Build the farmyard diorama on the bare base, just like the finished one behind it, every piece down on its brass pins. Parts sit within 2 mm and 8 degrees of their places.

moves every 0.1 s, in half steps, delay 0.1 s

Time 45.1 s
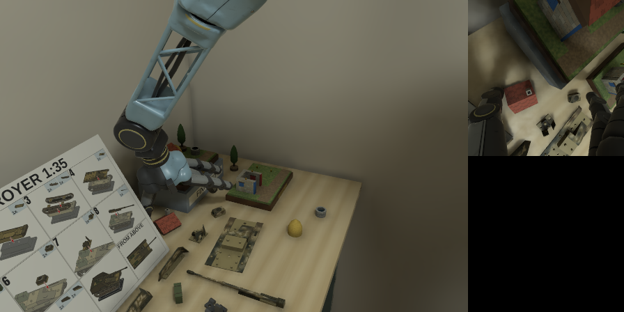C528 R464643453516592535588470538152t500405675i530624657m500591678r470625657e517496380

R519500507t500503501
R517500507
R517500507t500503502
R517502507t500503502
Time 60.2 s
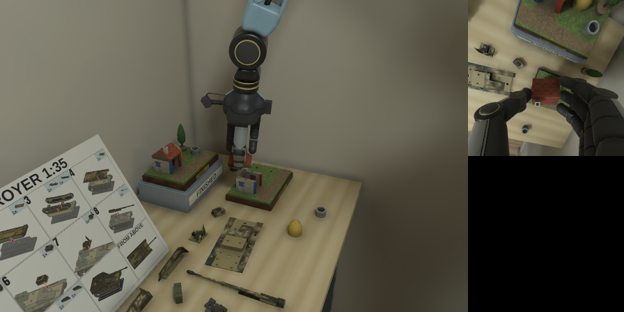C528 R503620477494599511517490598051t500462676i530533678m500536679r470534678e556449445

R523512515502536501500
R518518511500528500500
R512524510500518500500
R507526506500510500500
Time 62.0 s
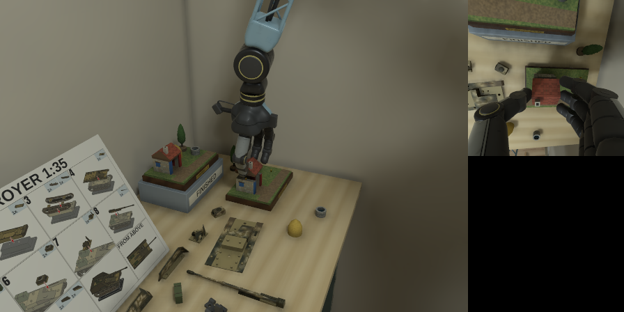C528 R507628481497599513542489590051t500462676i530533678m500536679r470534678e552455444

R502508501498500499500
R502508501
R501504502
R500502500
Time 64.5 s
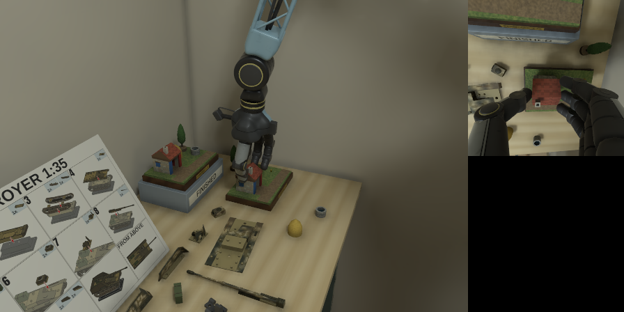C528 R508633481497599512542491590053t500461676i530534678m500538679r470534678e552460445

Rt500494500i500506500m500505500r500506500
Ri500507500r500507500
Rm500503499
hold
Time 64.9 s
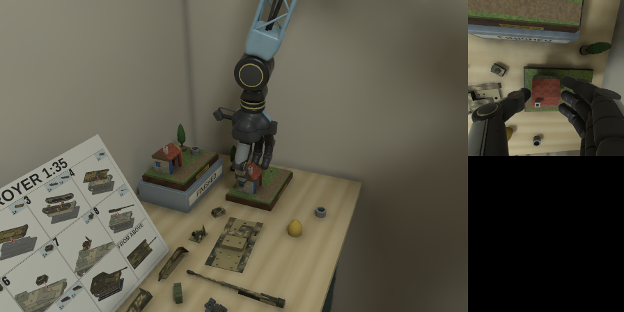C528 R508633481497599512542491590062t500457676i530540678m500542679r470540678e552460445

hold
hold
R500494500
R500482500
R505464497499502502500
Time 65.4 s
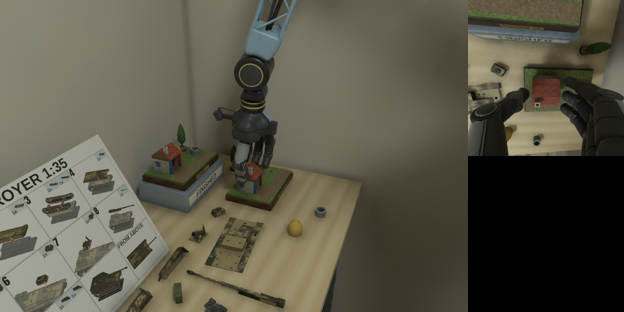C528 R507632481497599512542491590063t500456676i530542678m500542678r470542678e552458445

R510446493499506502500
R522440488503512505500
R535450481504520509500
R545466473505528512500
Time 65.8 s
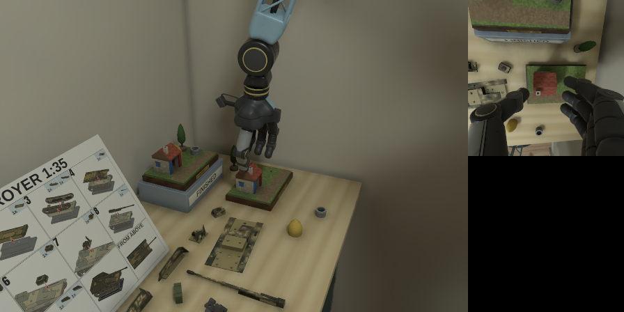C528 R511621479494599514549491587063t500456676i530542678m500542678r470542678e554445441

R548478472505530512500
R548488472505528512500
R547492474507528510500
R545496475507528510500
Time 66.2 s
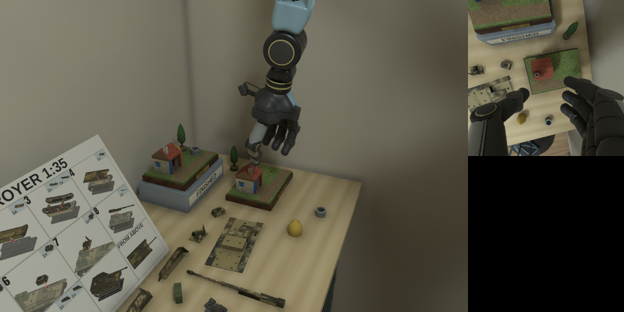C528 R521617473488597519567494574063t500456676i530542678m500542678r470542678e549439431

R540498476508526509500
R535504479507522506500e463506448
R525508484505516506500
R515508490503508503500
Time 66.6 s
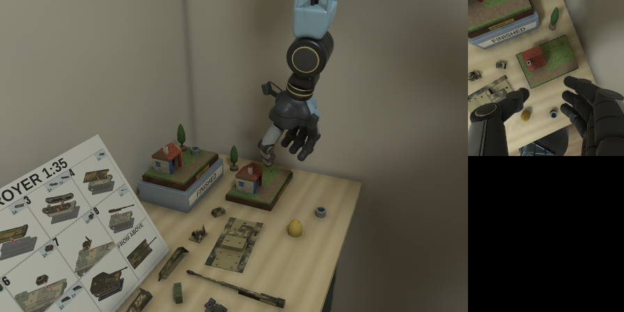C528 R529617469486596526579495560063t500456676i530542678m500542678r470542678e543439422

R507506498502504501500
hold
hold
hold
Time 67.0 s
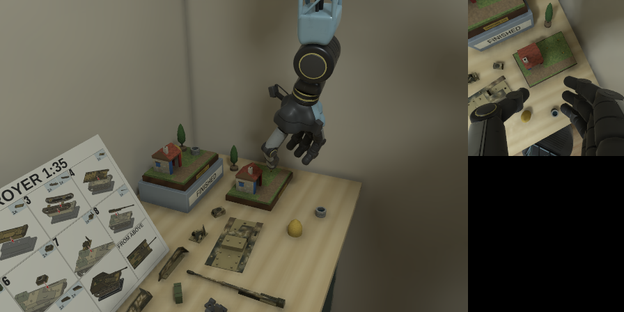C528 R530618468486595528581495558063t500456676i530542678m500542678r470542678e541440420

Rt500498501i500505501m500503501r500505501
Rt500487503i500520502m500514503r500522502
Rt500469504i500554496m500530504r500547498
Rt500458500i500560489m500535501r500564486
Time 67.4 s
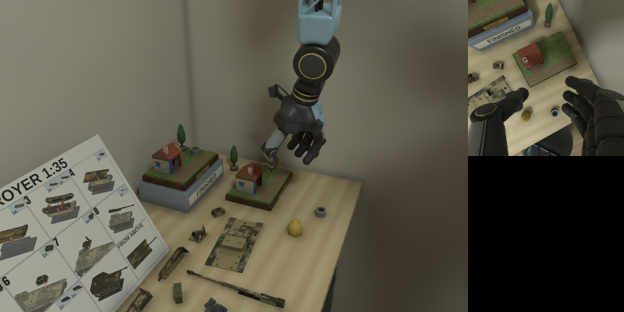C528 R530618468486595528581495558079t500449678i530555680m500551680r470556680e541440420

Rt500465497i500557478m500533497r500550484
Ri500529485m500521496r500529486
Rt500490496i500514490r500514490
Rt500496498i500508494r500511492
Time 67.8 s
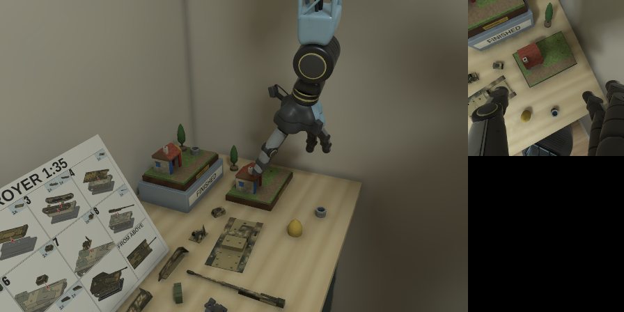C528 R530618468486595528581495558152t500410678i530618662m500589679r470615665e541440420

Rr500508494
R503506497502502501500t500502499m500497499r500505496
R508514494504504501500t500506500m500493500r500501499
R518522487505512504500t500509500m500491500
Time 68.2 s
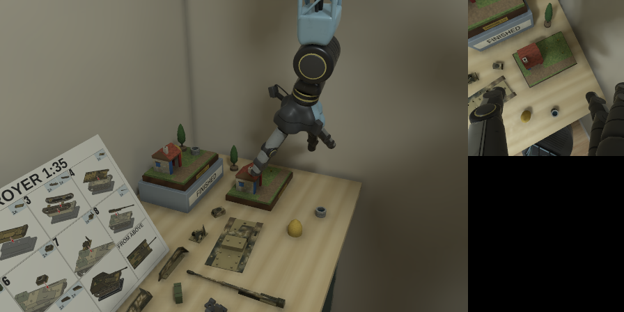C528 R531619468486595529582495557152t500410676i530625657m500588678r470624657e540442419

R531524480507520506500t500510500m500490500
R543524475510526509500t500510499m500490499
R548524470512532510500t500508499m500490499
R551526469514534508500t500507500m500490500
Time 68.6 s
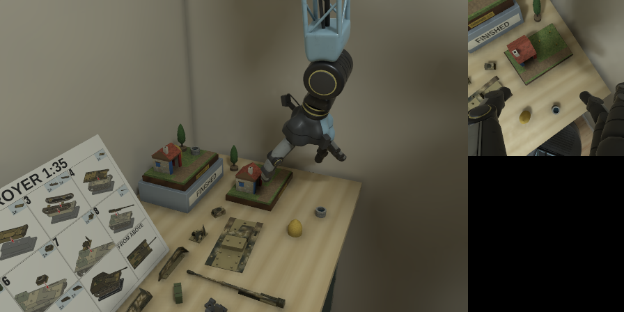C528 R538624463486592536590497543129t500422676i530625657m500574678r470623659e532449411

R553528467517534507500t500506500m500490500e451558425
R551530469515532504500t500507500m500489500e454566422
R546536472515530504500t500507500m500489500e459572426
R535542479512522503500t500508499m500489500e469570447
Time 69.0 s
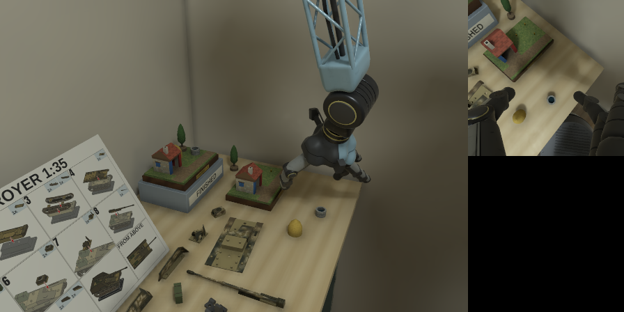C528 R549630457492587548598498519109t500430676i530625657m500562678r470623659e523463397

R518544489506512502500t500508499m500489500e481560472
R505534497t500509500m500488500
R501520498t500509500m500488500
Rt500509500m500488500
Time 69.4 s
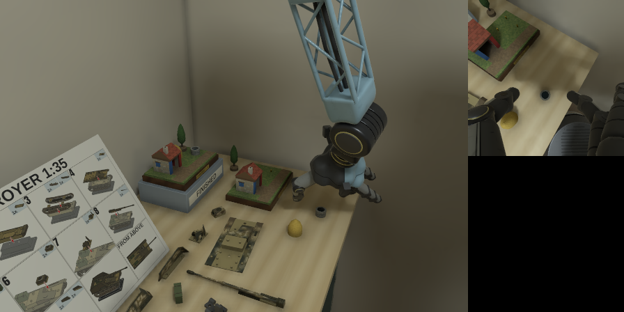C528 R552638455495585552599499511086t500438676i530625657m500548678r470623659e521472394

Rt500509500m500489500
Rt500509500m500495500
Rt500510500m500495500
Rt500511500m500496500
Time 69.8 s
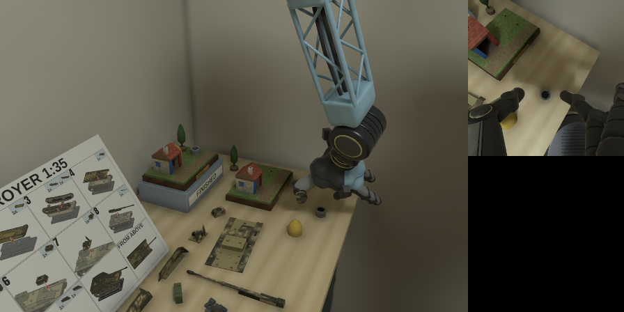C528 R552638455495585552599499511065t500449676i530625657m500537678r470623659e521472393

Rt500512500
R500502500t500512500m500496500
R499508502t500502500
R499518502t500508498i500496503m500484496r500499500
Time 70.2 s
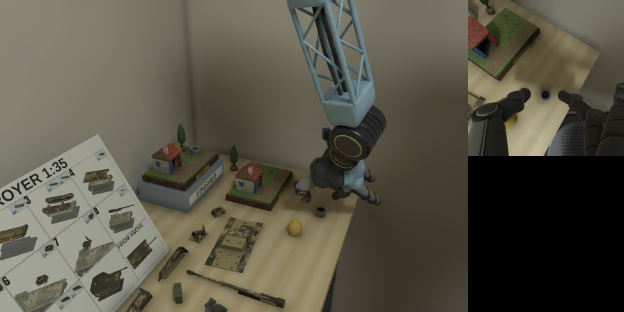C528 R552639455495585552599499511048t500461676i530625657m500532678r470623659e521473394

R501530502t500502500i500500499m500499500r500502498
R501538502t500505500i500501499
R500536500r500503497
R500528500r500505496e495528494
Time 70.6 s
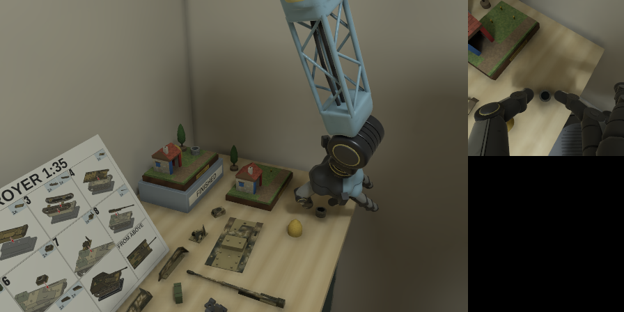C528 R552646456495585552599499511041t500465676i530624657m500529678r470621660e520480395

R501518498e495522488
R499508498e498512493
R502504501e500506500
Re501502504
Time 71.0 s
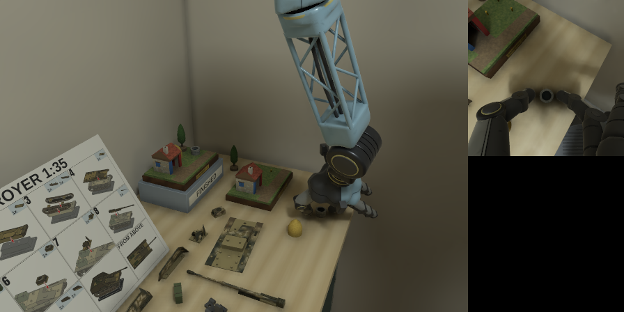C528 R552649455495585552599499511040t500467675i530625657m500531678r470623659e520483394

R502502501t500501500m500499500r500502498
Rt500505500m500495500
Rt500508500
Rt500504500m500495500r500502498
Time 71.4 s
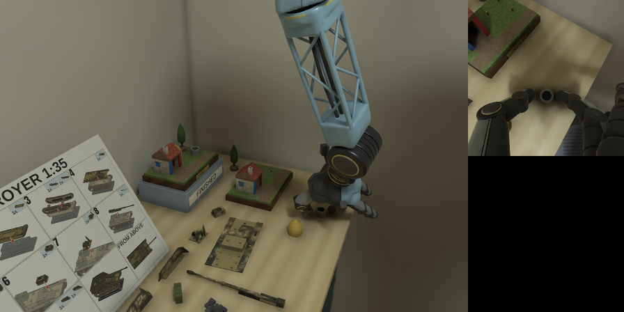C528 R552649455495585552599499511036t500469675i530625657m500528678r470623659e520482394

Rt500504500m500495500
Rt500504500m500496500
Rm500497500
Rt500505500
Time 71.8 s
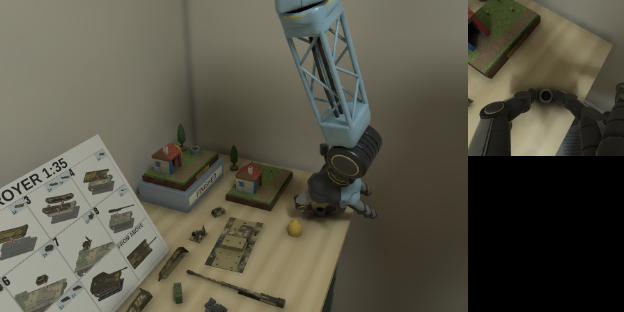C528 R552649455495585552599499511027t500472676i530625657m500523678r470622659e520482394

Rt500505499i500498502m500492498r500502498
Rt500512496i500493506m500481493r500498501
Rt500518493i500493506m500473488r500494505
R504498499t500515494i500492506m500479491r500493506
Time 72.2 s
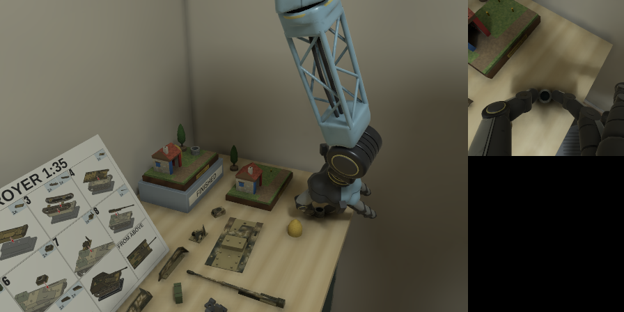C528 R552649455495585552599499511021t500475675i530621660m500519677r470618663e520482394

R504492499t500513496i500492506m500482493r500494504
R502480501t500510497i500492506m500486495r500495504
R500472500t500505499i500492505m500492498r500495503
R500472500t500504499i500492505m500495498r500494504
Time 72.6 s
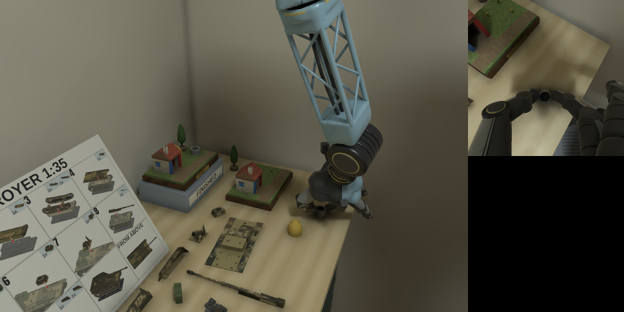C528 R552646455495585552599499511021t500475675i530611667m500519677r470610668e520479394

R500476500i500492505m500495498r500496502
R500484500t500504499i500492504
R499492502i500495502
Rm500493498r500497501
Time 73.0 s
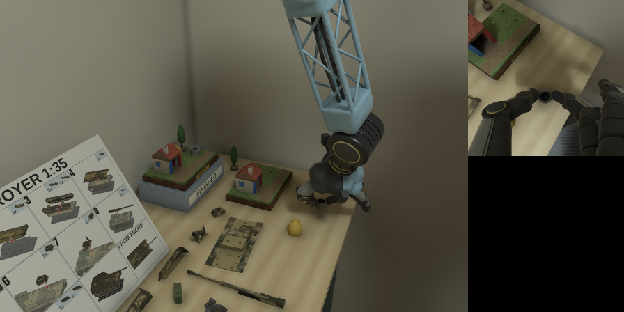C528 R552642455495585552599499511022t500475675i530601673m500520678r470605671e521475395

Rr500496502
hold
Ri500500501r500497502
R500498500
R500488500
